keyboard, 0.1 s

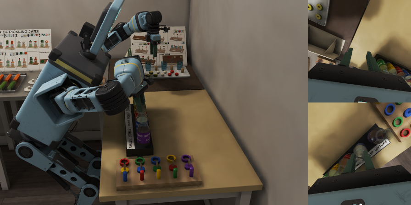R -50 686 1278, 19 98 -8, -40 0 -92, 24. L 2 601 1788, 0 100 -1, 33 -1 -94, 42. Base. Camera 861, 0 46 89, 100 -1 0

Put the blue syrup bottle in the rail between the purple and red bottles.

R> f1 x23
